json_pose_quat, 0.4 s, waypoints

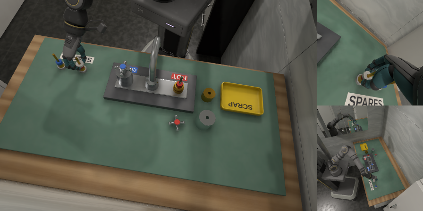R 554 -51 54, 0 0 -100, 100 0 0, 21, tips 13 21 104, 20 54 105, 5 55 105. Base. Camera 752 372 616, -35 -16 -92, -53 85 5
{"arm": {"position": [0.554, -0.051, 0.054], "rotation": [0.002, -0.708, -0.706, -0.001], "gripper": 0.021, "thumb": [0.013, 0.021, 0.104], "index": [0.020, 0.054, 0.105], "middle": [0.005, 0.055, 0.105]}, "base": [0.000, 0.000, 0.000]}

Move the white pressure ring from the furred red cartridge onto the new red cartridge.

{"arm": {"position": [0.553, -0.051, 0.071], "rotation": [0.003, -0.703, -0.711, -0.002], "gripper": 0.027, "thumb": [0.014, 0.018, 0.105], "index": [0.020, 0.058, 0.106], "middle": [0.005, 0.057, 0.106]}, "base": [0.000, 0.000, -0.001]}
